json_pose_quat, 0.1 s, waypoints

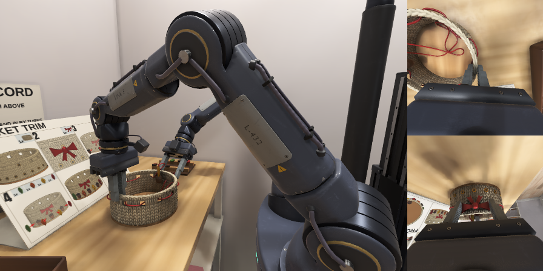R 488 -115 72, 17 68 -71, -97 25 1, 64. L 543 89 86, 0 0 -100, 26 97 0, 11. Base. Camera 213 520 347, 22 -95 -20, -97 -23 1
{"right": {"position": [0.488, -0.115, 0.072], "rotation": [0.299, -0.564, 0.733, 0.236], "gripper": 0.064}, "left": {"position": [0.543, 0.089, 0.086], "rotation": [0.002, 0.130, 0.992, -0.001], "gripper": 0.011}, "base": [0.000, 0.000, 0.000]}

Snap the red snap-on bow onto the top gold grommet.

{"right": {"rotation": [0.298, -0.568, 0.731, 0.233], "gripper": 0.074}, "left": {"position": [0.544, 0.091, 0.085], "rotation": [0.003, 0.129, 0.992, 0.001], "gripper": 0.000}}
